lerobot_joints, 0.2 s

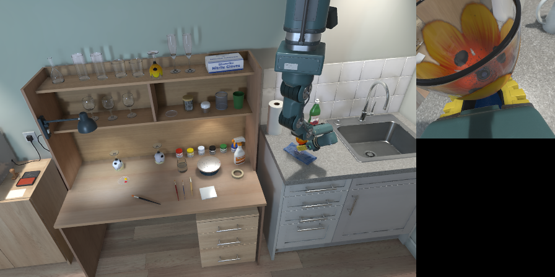R joints 31 -1 32 42 50 -83 73, 364 -56 973, 32 69 -65, 91 -42 0, 8. Torso joints 603. Base. Camera -1199 -52 2132, 75 30 -58, 34 -94 -5
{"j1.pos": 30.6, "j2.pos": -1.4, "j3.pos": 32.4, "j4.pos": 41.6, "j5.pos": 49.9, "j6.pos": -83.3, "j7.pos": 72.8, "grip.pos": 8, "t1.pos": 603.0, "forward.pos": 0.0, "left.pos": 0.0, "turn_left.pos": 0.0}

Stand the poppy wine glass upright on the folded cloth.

{"j1.pos": 30.5, "j2.pos": 1.1, "j3.pos": 29.7, "j4.pos": 39.5, "j5.pos": 49.8, "j6.pos": -81.4, "j7.pos": 71.2, "grip.pos": 2, "t1.pos": 603.0, "forward.pos": 0.0, "left.pos": 0.0, "turn_left.pos": 0.0}
